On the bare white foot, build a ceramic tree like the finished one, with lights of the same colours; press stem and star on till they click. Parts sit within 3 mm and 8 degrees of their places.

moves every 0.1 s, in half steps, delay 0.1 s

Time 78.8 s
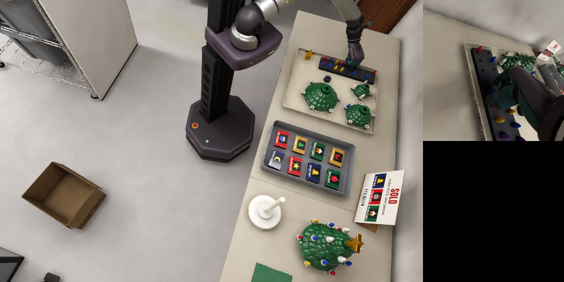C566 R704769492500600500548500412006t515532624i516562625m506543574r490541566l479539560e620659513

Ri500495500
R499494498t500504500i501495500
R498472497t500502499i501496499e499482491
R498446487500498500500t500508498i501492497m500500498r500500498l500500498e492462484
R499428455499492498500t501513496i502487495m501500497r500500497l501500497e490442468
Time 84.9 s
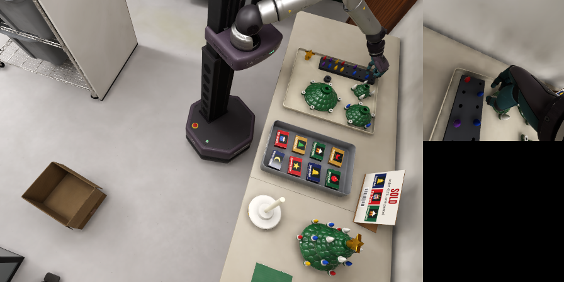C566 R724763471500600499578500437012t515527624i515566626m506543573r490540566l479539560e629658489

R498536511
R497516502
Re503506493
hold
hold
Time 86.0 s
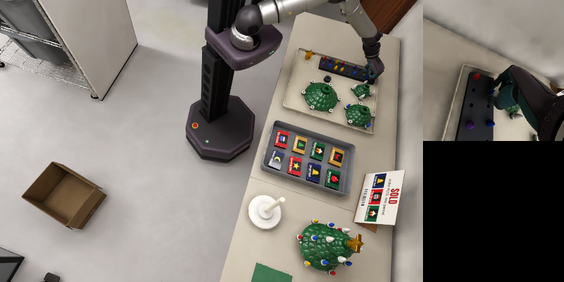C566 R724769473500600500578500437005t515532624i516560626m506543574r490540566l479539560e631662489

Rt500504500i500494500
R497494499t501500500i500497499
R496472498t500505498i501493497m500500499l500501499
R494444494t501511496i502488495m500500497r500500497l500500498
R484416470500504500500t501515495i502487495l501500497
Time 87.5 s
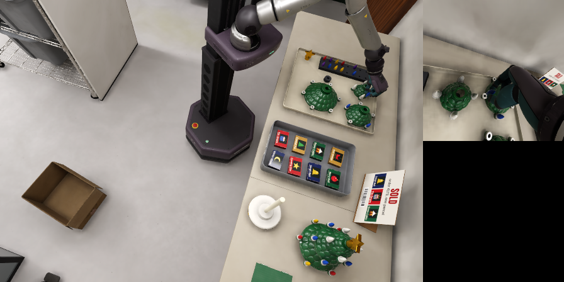C566 R707757432500600500569500428002t515533624i516557625m506544565r490541557l479540552e625645472

R492526491
hold
R497502499m500501499r500502499l500501499
hold
hold
hold
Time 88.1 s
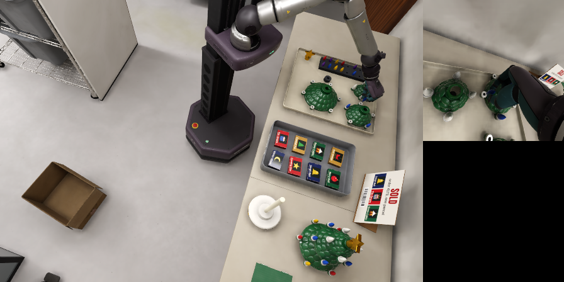C566 R707760431500600500569500427003t515533624i516557625m507546563r490543556l478542551e626647473

R497510499
R499522498
R499534498
R499536498
R497528499
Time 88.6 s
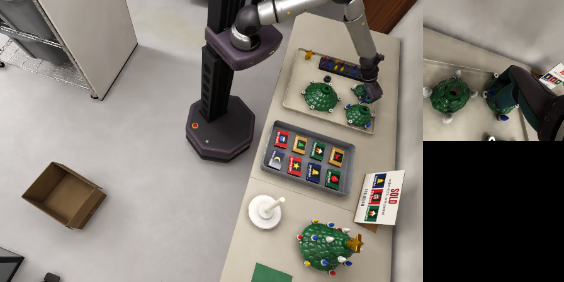C566 R707765431500600500569500427003t515533624i516557625m507546563r490543556l478542551e628651473

hold
hold
hold
hold
R497500499t501511497i502490497
Rt500504499i500497499
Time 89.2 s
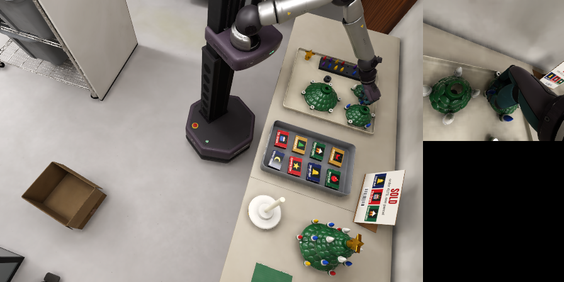C566 R707767431500600500569500427003t515533624i516557625m507546563r490543556l478542551e628652473

Rt500499500i500501500
R498500501t500497500i499503500
Rt500495500i499505500
R497494502t500494500i499508500m500499505r500498504l500498504
R494472506t500498500i499506500m500500505r500499504l500499503
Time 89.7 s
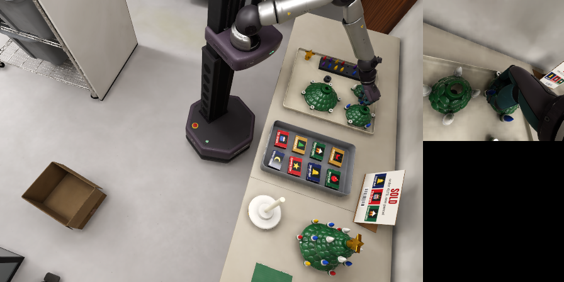C566 R707768431500600500569500427010t515529624i515561625m507546563r490543556l478542551e629652473

R488450518500502500500i500503500m500499505r500498507l501498506e482462505
R471446551500510500500l501500503e474452544
R453454587500520500500m500498505r499500503l500500503e469454583
R438470616500528500500r500500502l500500502
R431480626498534501500r500500502
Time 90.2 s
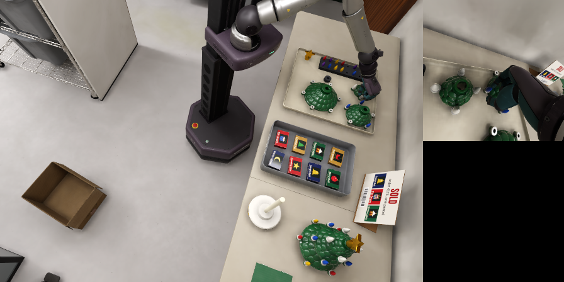C566 R702760440500600500564500423012t515528624i515566626m507543571r490541563l478540557e623644484

R428488630498536501500m500500502
R428492630498538501500m500501502r500500501l500500501
R427498631500538500500r500500501
R427502631500536500500
R428508633500536500500l501499501
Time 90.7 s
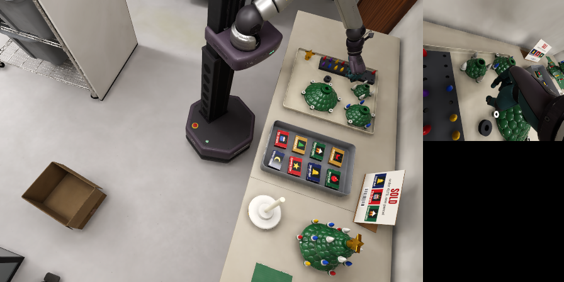C566 R688758466500600500542500409012t515528624i515566626m507544574r490540566l478540559e614642508

R432514628500534500500e463510571
R442534604501526502500e479524558
R456550575501516502500e495536542
R475550541
R487538521
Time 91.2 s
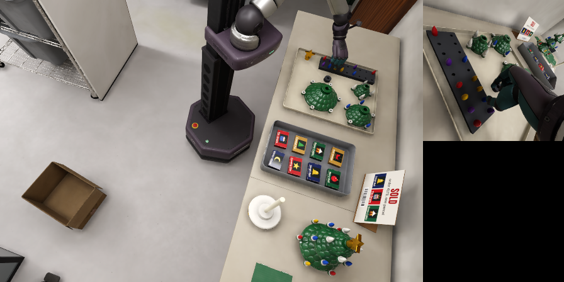C566 R677764488500600500524500403012t515528624i515566626m507544575r490540566l479539560e609646520

R496520505500502500500
hold
R499502498
hold
hold
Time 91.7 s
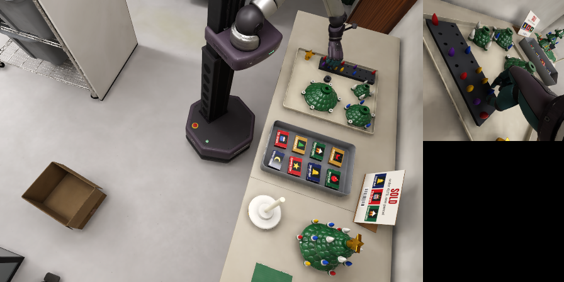C566 R676768489500600500523500403012t515528624i515566626m507544575r490540566l479539560e610648521

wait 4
R499502498t500504500i500495500
R501506497
Rt500504500i500494500
Rt500503500i501494500
Rt500503500i501494500
R498496497t500499500i500498499
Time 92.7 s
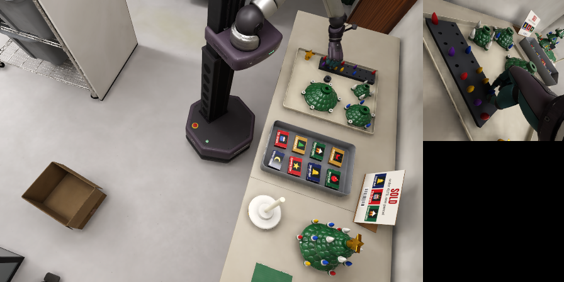C566 R676769489500600500523500403004t515532624i516559626m507544575r490540566l479539560e610649521

R498474494t501505499i501494498m500500499r500500499l500500499
R499452481t501511497i502489496m500500497r500500497l500500497
R505442446t501515495i502487495
R509448405m500500497r500500497l501500497
R515462375t502514495i502486495m500500497r500500497l501501497
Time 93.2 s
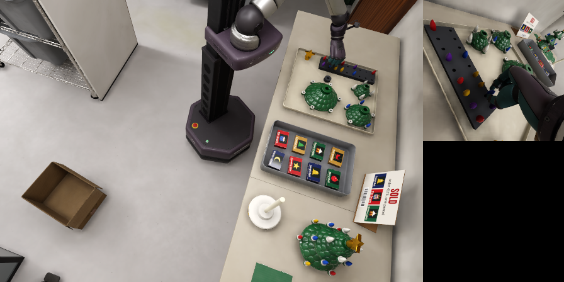C566 R677762484500600500523500403002t515533624i516557625m507544572r490540563l479539557e610643517

R515472357t502514496m500500497r500500497
R516480352m500500497r500500497l500500498
R515484350m500500497r500500497l500500498
R516488352
R514488353m500500497r500501498l500501498
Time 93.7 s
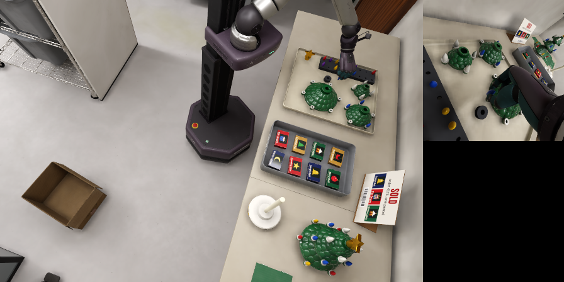C566 R680757456500600500523500403002t515534624i516557625m507544567r491540559l479540553e616640502

R514488353
R513490351m500500497r499501498l500501499
R515492350
R514496353e526514396
R515502360m500501499r500502499l500501499
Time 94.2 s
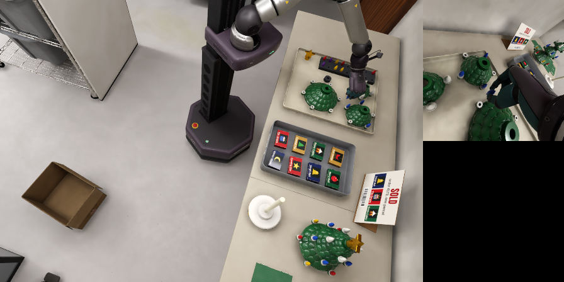C566 R684755425500600500523500403002t515534624i516557625m507544564r490541557l478541551e622641483

R512510371
R509524405
R504530445
R502524477
R498512494
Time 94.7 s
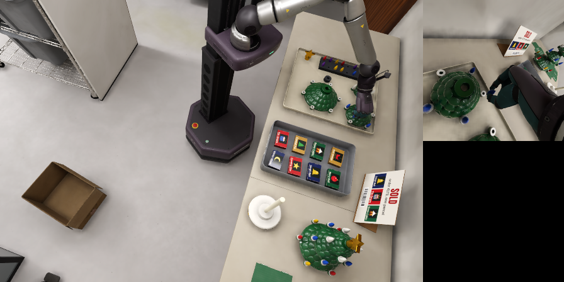C566 R687759404500600500523500403003t515534624i516557625m507545563r490543556l478542551e626647469

hold
hold
hold
hold
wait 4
R498510501
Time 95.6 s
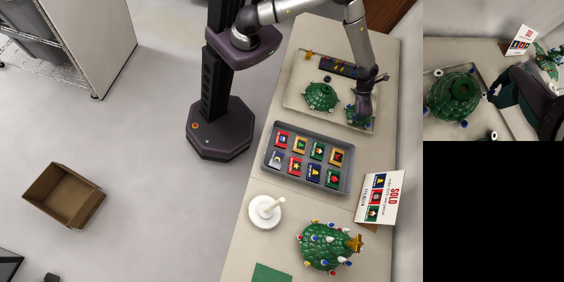C566 R687761404500600500523500403003t515534624i516557625m507545563r490543556l478542551e626648469

R498522501
R498534501
R498536501
R498528501
hold
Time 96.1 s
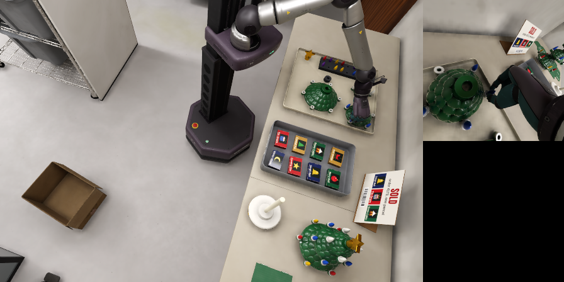C566 R687766404500600500523500403003t515534624i516557625m507545563r490543556l478542551e628652469

hold
hold
hold
R496500501t501507498i501493498
Rt501500500i500499500
Rt500498500i500502500
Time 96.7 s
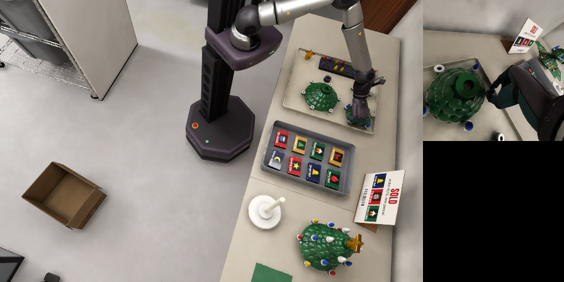C566 R687767404500600500523500403004t515533624i516558626m507545563r490543556l478542551e629653470

Rt500496500i500504500
Rt499494500i499508499m500500502r500499502l500499501
R498494501t500495500m500501504r500497503l501498505
R499472503t500499500i499504500m500499504r500498506l500499504
R502446513500498500500m499498507r500499504l501498504
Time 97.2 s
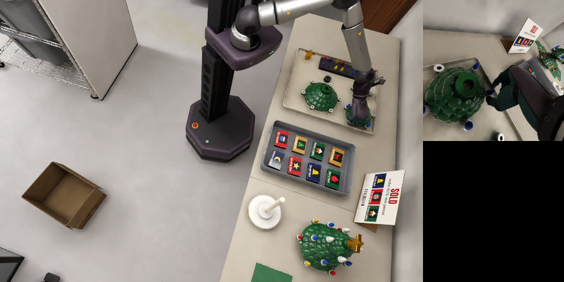C566 R687767404500600500523500403014t515527624i515566625m507545566r490540559l478540554e628652470

R511432545l500499504
R520434583500496500500m499501504r500500502l501499504
R529450615500494500500m500500502r500500502
R534466634500492500500m500500502r500500502
R536480640500492500500m500500502r500500502l500500501
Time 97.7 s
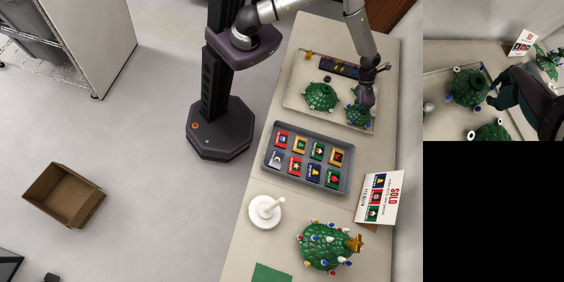C566 R692755421500600500526500403012t515528624i515566626m506543572r490540564l479539559e624644479

R537490641500492500500m500500502r500500502
R538494643500492500500r500500502e494510562
R538498646500492500500
R537500644500492500500
R538504646500492500500
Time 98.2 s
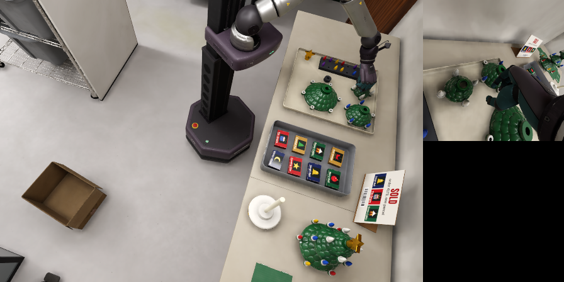C566 R699754447500600500531500405012t515528624i515566626m506543574r490540566l479539560e623645491

R538512643500494500500
R535524638500494500500
R528546614500494500500
R519564586
R511564548
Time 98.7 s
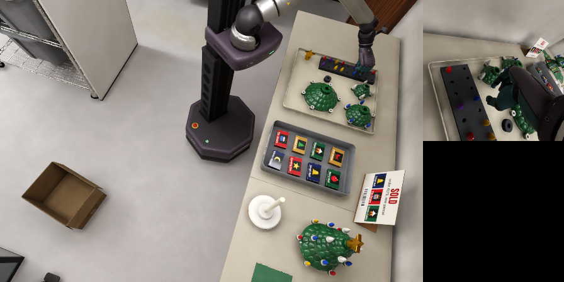C566 R707761475500600499535499407012t515528624i515566626m506543574r490540566l479539560e624655504

R504550524
R500530507502500499500
hold
hold
hold
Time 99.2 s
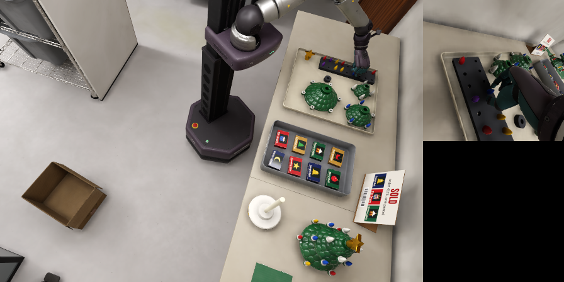C566 R708768478500600500536500407012t515528624i515566626m506543574r490540566l479539560e625661505

hold
R499502498t500504500i501494500
R499504498
R499504498t500504500i501494500
Rt500504500i500494500
Rt500504500i500494500
R497494499t500501500i500497499
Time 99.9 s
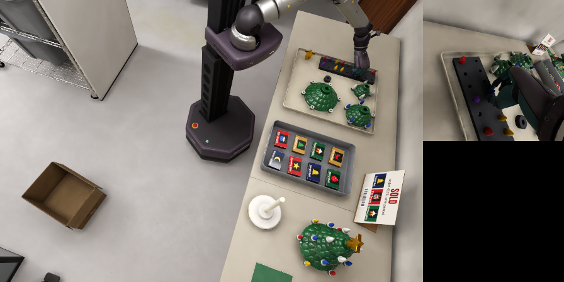C566 R708769478500600500536500407004t515533624i516559626m506543574r490540566l479539560e626662505

R499472498t500506498i501493497m500500499r500500499l500500499
R499446491t501511496i502488495m500500497r500500497l501500497
R504422463t502515495i503486495
R508414430i502487495m500500497r500500497l501501497
R514426395i502486495m500500497r500500497l501501497
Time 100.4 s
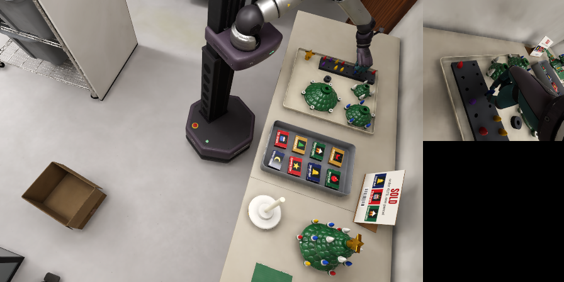C566 R709760475500600500536500407002t515534624i517557625m506543572r490540563l479539557e624655502

R518444372m500500497
R519464360m500500497r500500497l500500498
R521478356
R520488354m500500497r500501497l500500498
R520496354
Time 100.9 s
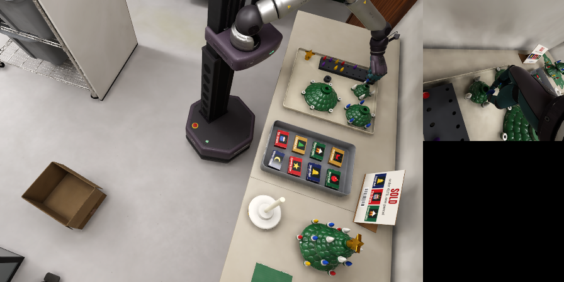C566 R713751449500600500536500407002t515533624i516557625m506544568r490540559l479540554e627652486

R520504354m500500497l500501498
R519512357m500500497r499501499
R516530373
R513546397
R505548436m500501499r500501499l500501499
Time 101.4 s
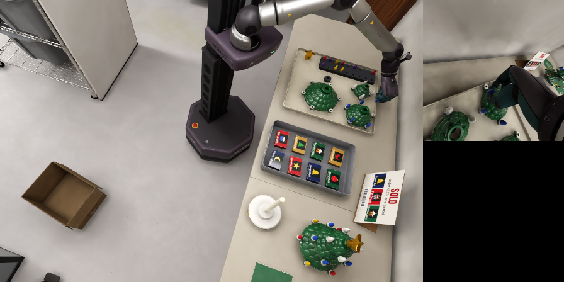C566 R718754420499600500536500407002t515533624i516557625m507544564r490542557l478541551e632661469

R502538467
R498522489
hold
hold
hold
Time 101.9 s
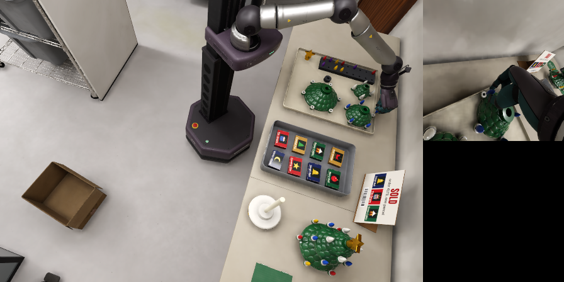C566 R718760414500600500536500407003t515533624i516557625m507545563r490542556l478542551e633665466

hold
R498510501
R497522499
R497532499
R497534499
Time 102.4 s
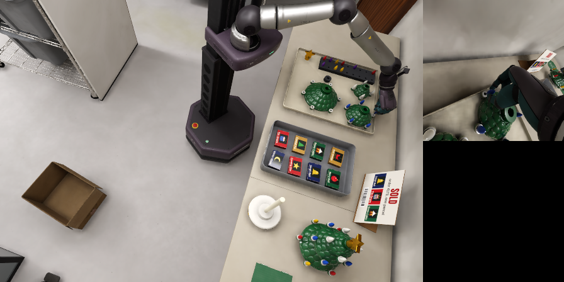C566 R718764414500600500536500407003t515533624i516557625m507545563r490542556l478542551e633668466

R498526501
hold
R497504499
hold
hold
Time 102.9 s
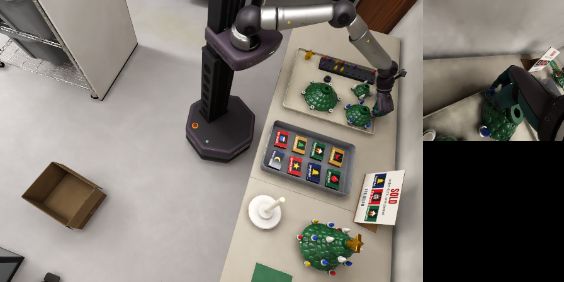C566 R719767414500600500536500407003t515533624i516557625m507545563r490542556l478542551e634670466

hold
Rt500507498i501493498
R497500502t499500500i500499500
Rt500498500i500502500
Rt500496500i499504500
Rt500494500i499508499m500500502r500499502l500499501
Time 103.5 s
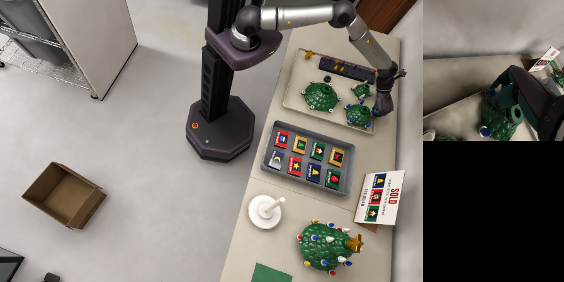C566 R719767414500600500536500407006t515531624i516559626m507545563r490542556l478542551e634670466

R497494499m500497504r500497503l501498505
R497472502t501499500i500504500m500500505r500498506l500499504
R493446512t500501500m500500504r500499504l501498504
R480434545500504500500t500501500m500500507r500500503l500499504
R466436583500510500500r500500502l501499504e480426559
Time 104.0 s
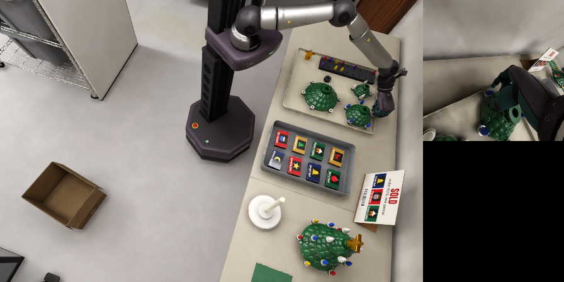C566 R718763415500600500536500407013t515528624i515566626m507544568r490540562l479539556e633665468

R454454615500514500500r500500502
R448470631500518500500m499501502r500500502
R446486638500520500500r500500502
R446496638500520500500r500500502
R444500639500520500500
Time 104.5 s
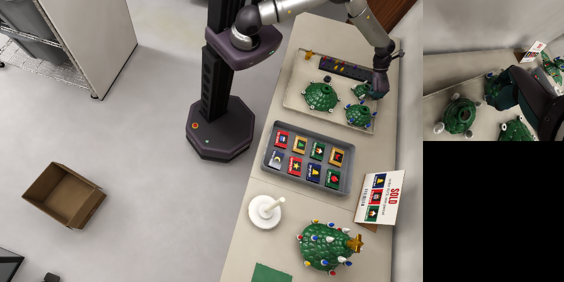C566 R710756439501600500525500403012t515528624i515566626m506544574r490540565l479539559e628653487

R444502639501520502500
R445504641501522502500
R445504641499522503500
R445506641498520501500
R445508641500520500500
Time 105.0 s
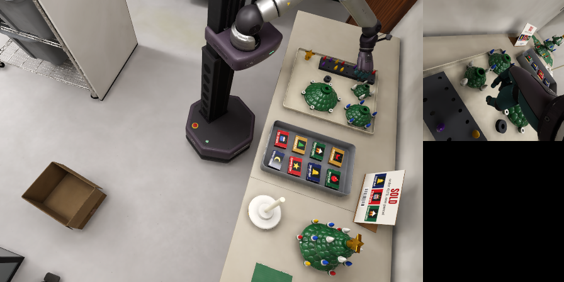C566 R699757467500600500511500401013t515528624i515566626m506544574r490540566l479539559e622651504

R446514638500520500500
R448522634500518500500
R457540608501512502500
R468554577501508502500
R482552541
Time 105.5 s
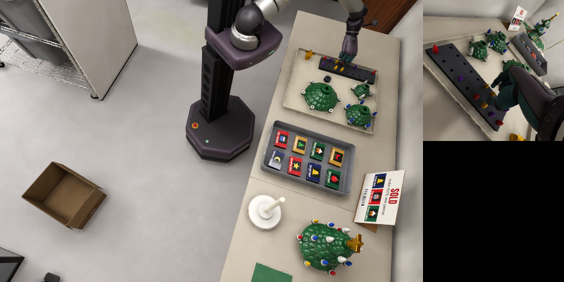C566 R689761494500600500499500400013t515528624i515566626m506544574r490540566l479539559e617655517

R491538518
R496520505
hold
hold
hold
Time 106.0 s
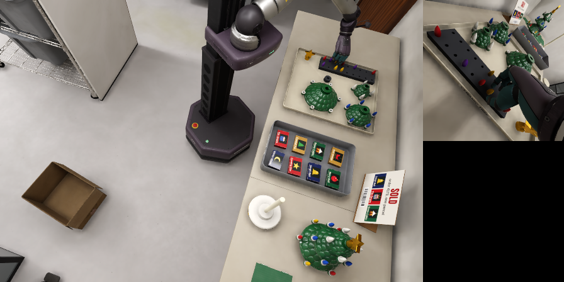C566 R688768497500600500497500400013t515528624i515566626m506544574r490540566l479539559e618659518

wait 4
R499498498
hold
hold
R498502497t500505500i500495500
R498506497
Ri500494500
Rt500504500i500494500
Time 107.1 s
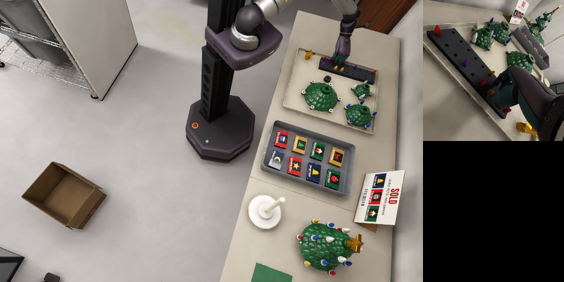C566 R688769497500600500497500400006t515532624i516561626m506544574r490540566l479539559e618660518

Rt500504500i500494500
R497496499t500499500i500498500
R495474496t500505498i501494497m500500499
R486452490500504500500t501511496i502489495m500500497r500500497l500501498
R462440468499516498500t502515495i503486495l501500497
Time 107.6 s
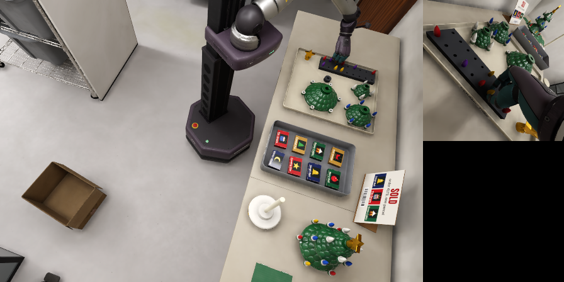C566 R687766496500600500497500400003t515533624i516557625m506544573r490540565l479539559e617657518

R432444445500530500500i502487496m500500497r500500497l501500497
R412456427500542500500m500500497r500500497l501500498
R401466417500548500500m500500497r500500497l500500498e483440471
R399476414500552500500i502487495m500500497r500500497l500500498
R396482413500552500500
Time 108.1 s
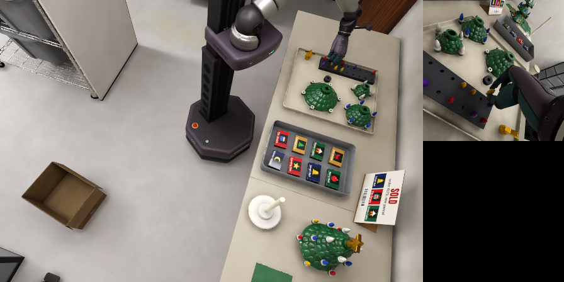C566 R671757483500600500470500405002t515534624i516557626m506544569r490540560l479539555e612644513

R396488413498552501500m500500497r500501497l500501498
R398494417498550501500
R409510426500544500500m500500497l500501498
R425524439500534500500
R452528460500522500500m500500497r499501499l500501499
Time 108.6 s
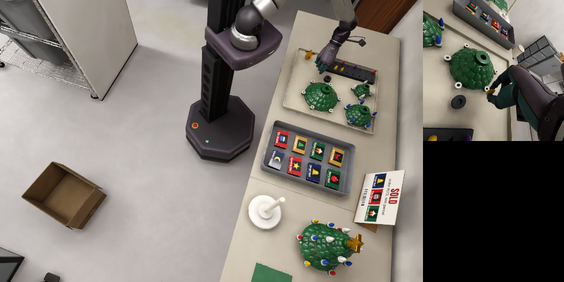C566 R652757467501600500441500419002t515534624i516557625m506545565r490540557l479540552e611638508

R474524479
hold
Rr500502499l500501499
hold
R497500499
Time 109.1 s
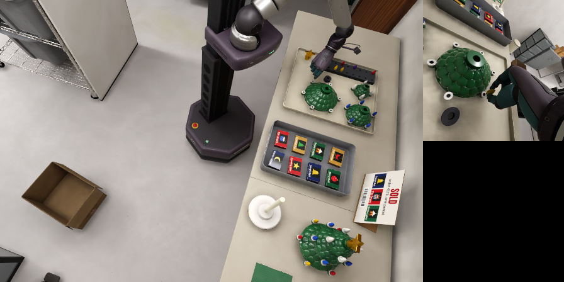C566 R649761464500600500437500422002t515534624i516557625m506545563r490543556l478542551e613639507

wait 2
R497510499
R496522501
R496534501
R497538499
R499528498
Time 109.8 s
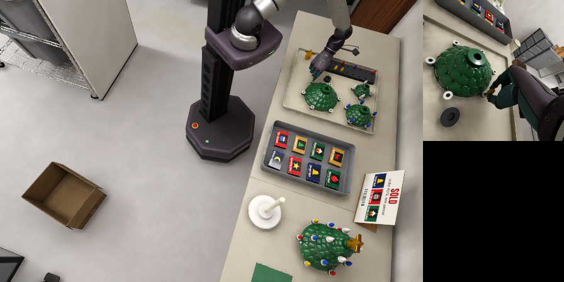C566 R649764464500600500437500422002t515534624i516557625m506545563r490543556l478542551e615643507

hold
R498504501
hold
hold
hold
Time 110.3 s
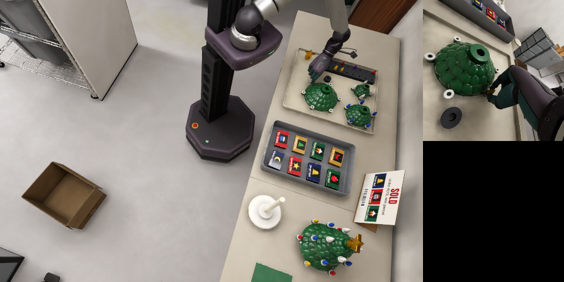C566 R649767464500600500437500422002t515534624i516557625m506545563r490543556l478542551e616644508

R497500499t501510497i502490496
R497502499t500503499i500497499
Rt500499500i500501500
Rt500497500i499503500
Rt500495500i499505500
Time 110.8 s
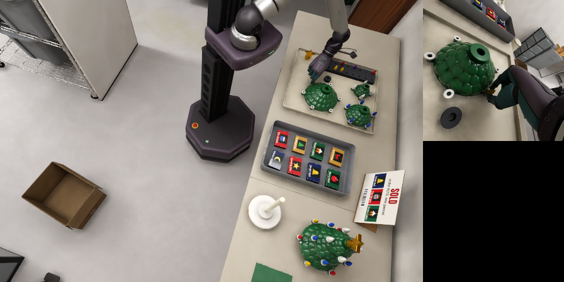C566 R649768464500600500437500422005t515532624i516559625m506545563r490543556l478542551e616644508

R498494501t500494500i499507500m500499505r500498504l500498504
R498472501t500497500m500499504r500499504l500499503
R504446509500496500500i500503500m500499508r500498507l501498506
R520434537500484500500l501499503
R541436571500470500500m500501504r500500503l500500503
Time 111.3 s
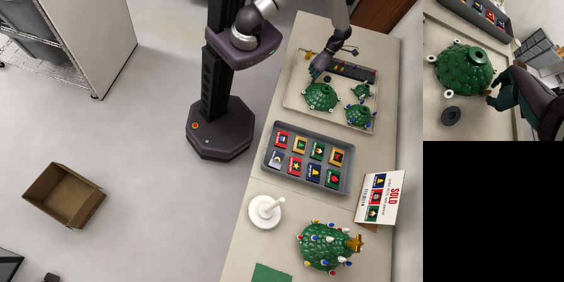C566 R650761466500600500439500421012t515528624i515567626m506543570r490540563l479540556e613640508

R559458602500458500500i500499500m500500502r500500502l500500502
R568480618500452500500m500500502r500500502
R570498626500450500500m500500502
R570512626500450500500m500501502r500500501l501500501
R566528620500456500500r500500501
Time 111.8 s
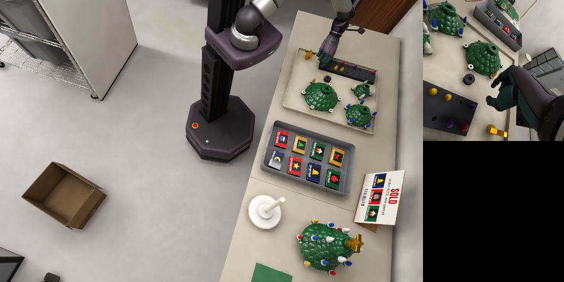C566 R663757489500600500467500406012t515528624i515566626m506543573r490540565l479539558e608642517

R559544605500462500500m500500501
R539554573500474500500
R520556537
R506542513
hold
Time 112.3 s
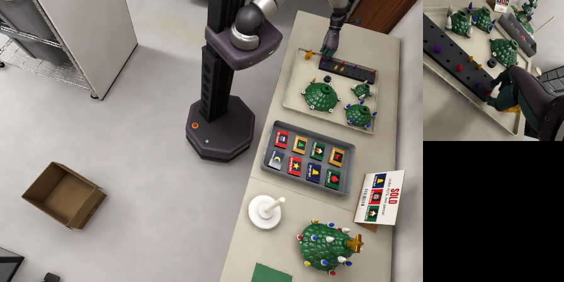C566 R672767503499600499484499401012t515528624i515566626m506543574r490540566l479540559e611653523

R499508498502500499500
hold
hold
R497498499
R497500499t500503501i500494500
R499504498
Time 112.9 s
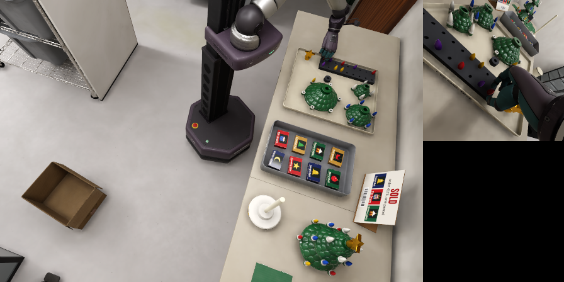C566 R672768503500600500484500401012t515528624i515566626m506543574r490540566l479540559e611653523

R499506498t500504500i501494500
Rt500506500i501494500
Ri501494500
Rt500502500i500499500
R498484497t501505498i501493497m500500499r500500499
